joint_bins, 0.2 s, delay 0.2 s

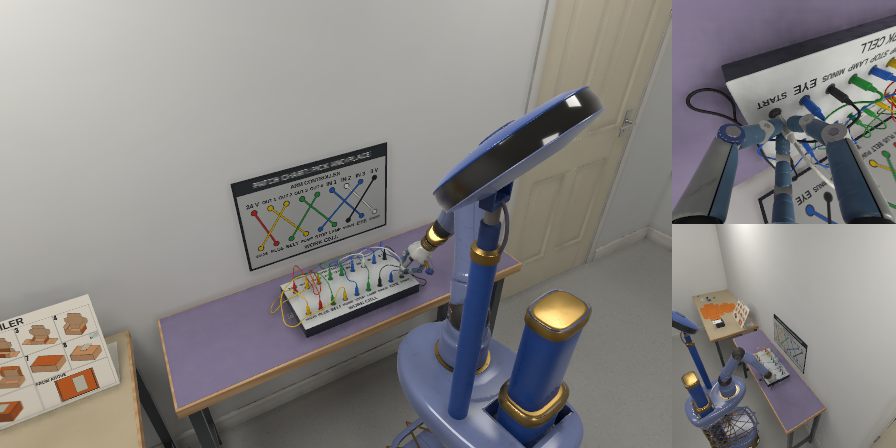R joints 38 22 3 128 57 36 -125, 452 -120 80, 41 34 -85, 64 55 53, 9, tips 0 -10 144, 12 5 146, -13 6 146. Torso joints 513. Base. Camera -456 742 1157, 69 -44 -57, -57 -82 -6

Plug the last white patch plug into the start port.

129 130 129 128 130 127 125 0 128 128 128 128 128 128 128 128 128 128 128 128 128
